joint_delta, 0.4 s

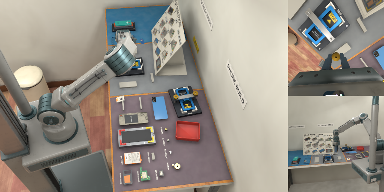R joints 13 51 66 108 -55 60 -145, 468 265 108, 0 1 -100, 66 -75 0, 27. Torso joints 560. Base. Camera 183 -794 1238, 22 58 -78, 94 -35 0

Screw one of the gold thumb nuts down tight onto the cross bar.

R435576501400454553273490 B500500500
